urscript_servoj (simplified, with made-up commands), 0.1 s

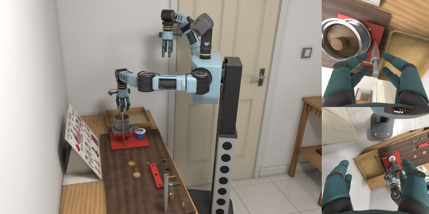R joints 152 43 -99 113 -35 103 163, 281 -132 526, 0 0 -100, 0 100 0, 112, tips 19 -66 131, 19 66 131, -19 66 131, -19 -66 131. L joints 89 6 -98 62 -87 83 2, 539 2 195, 0 0 -100, 58 -82 0, 32, tips 19 24 131, 19 -24 131, -19 -24 131, -19 24 131. Torso joints 775. Base. Camera 87 1698 967, 11 -91 -40, -99 -13 1
right: servoj([2.6456, 0.7586, -1.7196, 1.9764, -0.6147, 1.8057, 2.8485])
right: rq_move(0)
right: set_thumb([0.019, -0.066, 0.131])
right: set_index([0.019, 0.066, 0.131])
right: set_middle([-0.019, 0.066, 0.131])
right: set_ring([-0.019, -0.066, 0.131])
left: servoj([1.5542, 0.1045, -1.7076, 1.0895, -1.5261, 1.4411, 0.0273])
left: rq_move(181)
left: set_thumb([0.019, 0.024, 0.131])
left: set_index([0.019, -0.024, 0.131])
left: set_middle([-0.019, -0.024, 0.131])
left: set_ring([-0.019, 0.024, 0.131])
set_torso([0.775])
set_base([0.000, 0.000, 0.0000])

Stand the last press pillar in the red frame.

left: servoj([1.6429, 0.1164, -1.6563, 1.1061, -1.4770, 1.5362, 0.0293])
left: rq_move(182)
left: set_thumb([0.019, 0.025, 0.131])
